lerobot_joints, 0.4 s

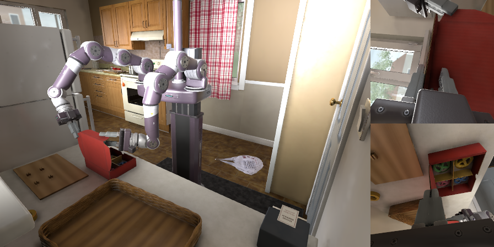R joints 13 69 -5 77 -139 -51 52, 587 -190 170, 4 51 -86, -100 9 1, 1. L joints -9 72 37 69 -37 -98 -97, 573 -19 190, 69 -70 16, 21 -2 -98, 30. Torso joints 819. Base. Camera 1064 709 566, -80 -48 -36, -52 86 1
{"right_j1.pos": 13.1, "right_j2.pos": 68.6, "right_j3.pos": -5.2, "right_j4.pos": 77.3, "right_j5.pos": -139.1, "right_j6.pos": -51.3, "right_j7.pos": 52.0, "right_grip.pos": 1, "left_j1.pos": -8.6, "left_j2.pos": 71.7, "left_j3.pos": 36.7, "left_j4.pos": 68.8, "left_j5.pos": -36.5, "left_j6.pos": -98.1, "left_j7.pos": -97.3, "left_grip.pos": 32, "t1.pos": 819.3, "forward.pos": 0.0, "left.pos": 0.0, "turn_left.pos": 0.0}

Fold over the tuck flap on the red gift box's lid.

{"right_j1.pos": 12.9, "right_j2.pos": 67.6, "right_j3.pos": -5.1, "right_j4.pos": 78.4, "right_j5.pos": -139.0, "right_j6.pos": -51.1, "right_j7.pos": 52.2, "right_grip.pos": 3, "left_j1.pos": -8.5, "left_j2.pos": 71.7, "left_j3.pos": 35.6, "left_j4.pos": 71.0, "left_j5.pos": -36.8, "left_j6.pos": -99.0, "left_j7.pos": -97.8, "left_grip.pos": 32, "t1.pos": 817.5, "forward.pos": -0.1, "left.pos": 0.2, "turn_left.pos": 0.0}
